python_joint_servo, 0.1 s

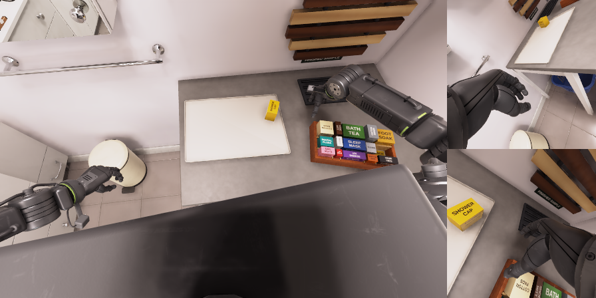R joints 19 62 -37 89 44 -59 49, 477 -434 123, -20 9 -97, 88 -42 -22, 75, tips 13 -4 104, 20 83 106, 5 82 106, -8 34 55, -18 33 50. L joints 4 87 -58 125 2 -12 57, 323 283 141, 8 -6 -99, -78 61 -10, 12, tips 13 -26 105, 20 -52 105, 6 -51 105, -9 -34 56, -18 -33 50. Torso joints 883. Base. Head -12 66. Camera 111 -12 730, 40 -8 -91, -20 -98 0
right.servo_j([0.337, 1.079, -0.641, 1.555, 0.772, -1.031, 0.848])
right.gripper.move(0.075)
right.move_thumb(0.013, -0.004, 0.104)
right.move_index(0.020, 0.083, 0.106)
right.move_middle(0.005, 0.082, 0.106)
right.move_ring(-0.008, 0.034, 0.055)
right.move_little(-0.018, 0.033, 0.050)
left.servo_j([0.074, 1.526, -1.013, 2.180, 0.029, -0.216, 0.996])
left.gripper.move(0.012)
left.move_thumb(0.013, -0.026, 0.105)
left.move_index(0.020, -0.052, 0.105)
left.move_middle(0.006, -0.051, 0.105)
left.move_ring(-0.009, -0.034, 0.056)
left.move_little(-0.018, -0.033, 0.050)
torso.move(0.883)
base.move(0.000, 0.000, 0.000)
head.move(-0.202, 1.151)

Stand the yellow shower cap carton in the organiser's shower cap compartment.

right.servo_j([0.388, 0.897, -0.684, 1.618, 0.437, -1.115, 1.070])
right.move_ring(-0.008, 0.034, 0.054)
left.servo_j([0.074, 1.526, -1.013, 2.179, 0.029, -0.214, 0.996])
left.move_thumb(0.013, -0.026, 0.104)
left.move_middle(0.006, -0.051, 0.104)
head.move(-0.202, 1.150)
